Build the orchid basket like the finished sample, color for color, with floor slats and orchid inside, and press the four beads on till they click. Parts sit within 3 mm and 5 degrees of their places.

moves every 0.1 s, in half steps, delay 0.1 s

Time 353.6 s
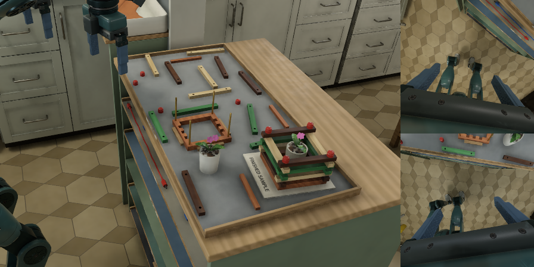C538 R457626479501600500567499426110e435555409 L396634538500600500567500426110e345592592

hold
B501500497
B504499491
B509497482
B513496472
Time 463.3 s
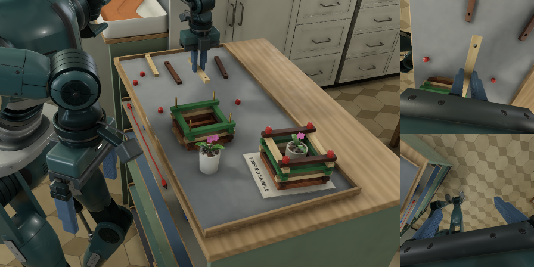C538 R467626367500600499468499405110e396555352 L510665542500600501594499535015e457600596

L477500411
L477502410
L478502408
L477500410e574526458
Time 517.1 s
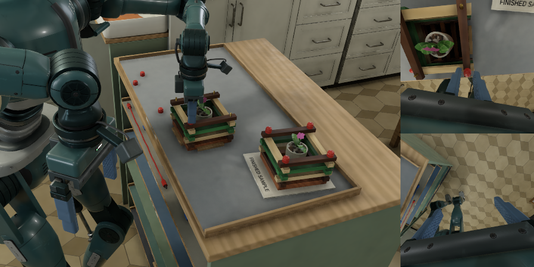C538 R467626367500600499468499405110e396555352 L506668482500600500505500400025e503619557

L499512502
hold
hold
L501500498500500500475
hold
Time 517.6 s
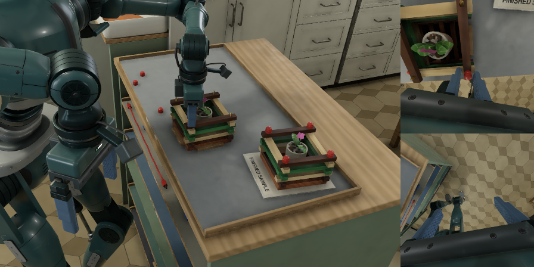C538 R467626367500600499468499405110e396555352 L506670482500600500505500400025e502619558

hold
hold
hold
hold
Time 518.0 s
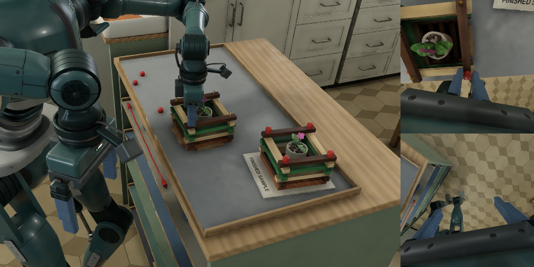C538 R467626367500600499468499405110e396555352 L506670482500600500505500400017e502619557

L499500502
hold
hold
L499498502
L499496502
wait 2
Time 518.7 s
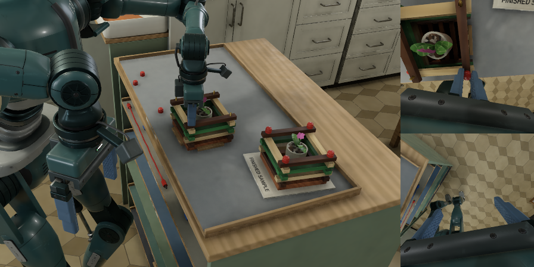C538 R467626367500600499468499405110e396555352 L506669482500600500505500400016e502619558

hold
hold
L500500500
hold
L500500500500500500510
L499500502500500500509
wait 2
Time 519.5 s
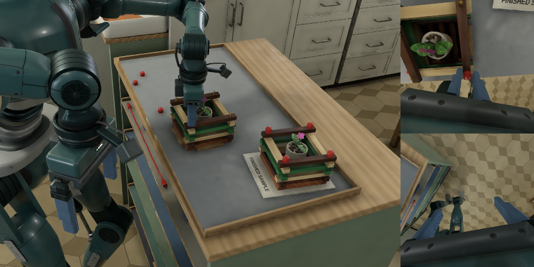C538 R467626367500600499468499405110e396555352 L506669482500600500505500400025e502619558

hold
L501492498
L500480500
L501462503
L503452510
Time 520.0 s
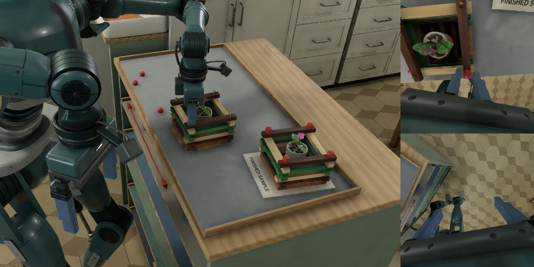C538 R467626367500600499468499405110e396555352 L506667482500600500505500400025e503618558

L508456529500498500500
L513468554500496500508
L515484577
L516496592500498500500
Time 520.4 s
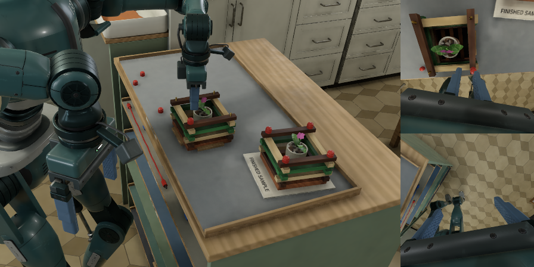C538 R467626367500600499468499405110e396555352 L508658491500600500507500400032e497613567

L512500595500496500500
L508500595502496501500
L503500591502496501500
L497500589
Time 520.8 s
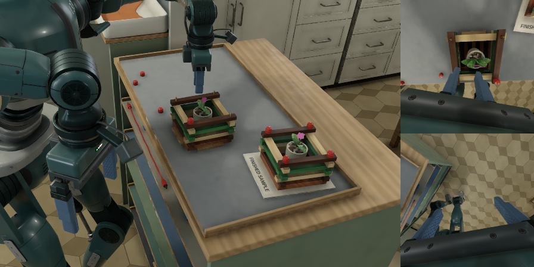C538 R467626367500600499468499405110e396555352 L511658511500600500509500400033e482609583

L490500586500496500500
L486500585
L481500581500496500500
L476500579
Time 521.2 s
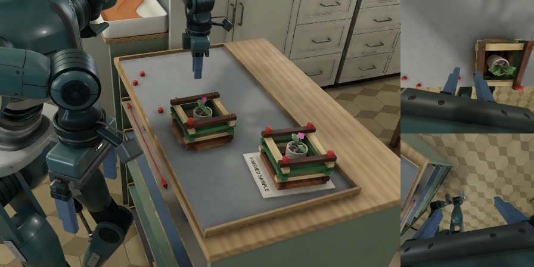C538 R467626367500600499468499405110e396555352 L509658528500600500512500401033e469604592

L470500576502496501500
L466502577502496501500
L461512573500496500500e412472511
L453524570500496500500e410472506
